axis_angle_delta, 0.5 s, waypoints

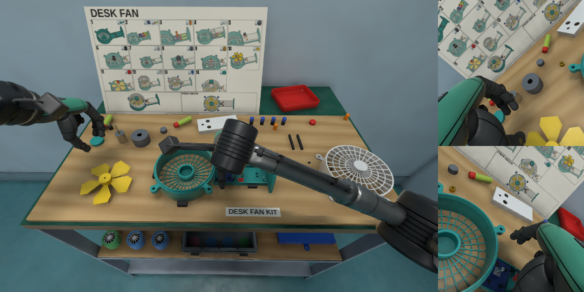R 443 -9 68, 3 1 -100, 100 -5 3, 96, tips 15 -12 123, 24 105 124, 6 107 125, -10 40 66, -21 39 60. L 463 298 135, 0 0 -100, -99 15 0, 32, tips 15 -23 124, 23 -70 125, 7 -70 125, -10 -40 66, -22 -40 60. Base. Head 0 40. Camera 150 0 469, 66 0 -75, 0 -100 0

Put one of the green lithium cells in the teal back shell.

right position: 1.8 -4.2 4.3; rotation: 0.00 0.05 1.00 9.6; gripper: 6.3; thumb: 0.0 2.2 0.2; index: 0.0 -2.1 0.1; middle: 0.0 -2.0 0.0; ring: 0.0 0.0 0.0; little: 0.0 0.0 0.0
left position: 5.4 -5.0 -1.2; rotation: -0.01 -0.01 1.00 13.2; gripper: 3.2; thumb: 0.0 0.0 0.0; index: 0.0 0.0 0.0; middle: 0.0 0.0 0.0; ring: -0.1 0.0 0.0; little: 0.0 0.0 0.0
base: 0.0 0.0 0.0
